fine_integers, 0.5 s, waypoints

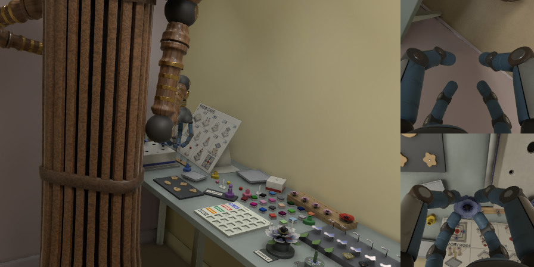R 352 -209 148, 0 -1 -100, 100 2 0, 41, tips 0 -30 179, 30 0 179, 0 31 179, -30 0 179. L 457 423 202, 0 0 -100, -77 -64 0, 60, tips 0 40 179, 40 0 179, 0 -40 178, -39 0 179. Base. Camera -1518 -606 709, 96 15 -25, 18 -98 10
35248,-20945,14809,21924,22394,-76,4064,0,-2955,17881,2998,18,17908,-21,3069,17863,-2993,32,17937,45661,42350,20201,28450,-13309,-34,6024,0,4020,17901,3973,4,17879,-1,-3964,17850,-3932,2,17900,0,0,0

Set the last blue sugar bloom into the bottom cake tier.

38031,-11694,15209,21814,22584,-2,2649,0,-2607,17751,2305,9,17618,-20,2572,17649,-2295,23,17634,45630,42262,20253,28460,-13312,-38,6056,0,4012,17901,3942,4,17891,-1,-4024,17877,-4016,2,17889,-5,21,2
